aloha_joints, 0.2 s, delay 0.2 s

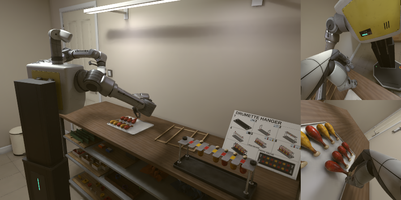R joints 38 46 -45 93 67 -52 -37, 692 -230 61, 24 -9 -97, 31 95 -1, 7, tips 16 34 134, 17 66 135, 7 49 68, -11 46 61. L joints 97 40 -66 122 132 -64 -44, 372 -68 388, 0 0 -100, 79 61 0, 35, tips 14 -25 134, 25 -77 136, 7 -76 135, -11 -44 71. Torso joints 874. Base. Camera -832 -964 691, 89 36 -27, 38 -92 2
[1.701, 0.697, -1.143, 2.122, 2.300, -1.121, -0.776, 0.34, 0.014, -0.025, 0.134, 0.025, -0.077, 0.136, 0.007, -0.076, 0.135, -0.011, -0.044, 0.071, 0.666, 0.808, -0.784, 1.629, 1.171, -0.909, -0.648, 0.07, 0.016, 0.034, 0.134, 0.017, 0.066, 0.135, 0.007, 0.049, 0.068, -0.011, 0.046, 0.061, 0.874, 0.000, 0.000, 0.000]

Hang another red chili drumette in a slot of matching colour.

[1.701, 0.696, -1.144, 2.121, 2.299, -1.122, -0.776, 0.34, 0.014, -0.025, 0.134, 0.025, -0.077, 0.136, 0.007, -0.076, 0.135, -0.011, -0.043, 0.070, 0.532, 0.849, -0.751, 1.881, 0.704, -0.831, -0.480, 0.00, 0.017, 0.043, 0.132, 0.018, 0.058, 0.133, 0.007, 0.049, 0.068, -0.011, 0.046, 0.060, 0.874, 0.000, 0.000, 0.000]
